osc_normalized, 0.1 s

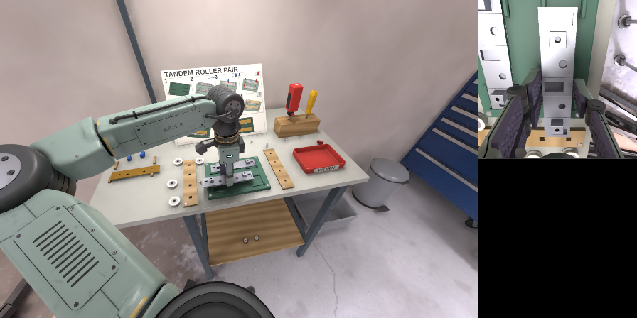R 616 -113 55, 0 1 -100, -100 8 0, 36. Base. Head -18 43. Camera 236 -26 485, 70 -23 -68, -31 -95 0

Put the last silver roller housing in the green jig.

[-0.012, -0.041, -0.025, -0.004, 0.003, -0.009, 0.57, 0.000, 0.000, 0.000, 0.000, 0.000]
